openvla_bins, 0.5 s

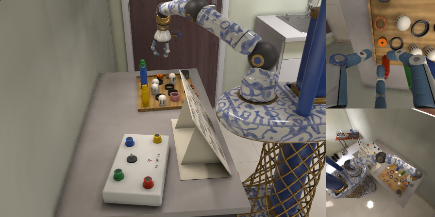R -5 -307 1662, -3 80 61, -45 53 -72, 32, tips 0 -28 145, 19 11 144, -19 11 144. Base. Camera 1552, -3 -86 -51

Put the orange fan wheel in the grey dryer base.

120 158 154 130 129 128 83 128 128 128 128 128 128 128 128 128 128 128 128
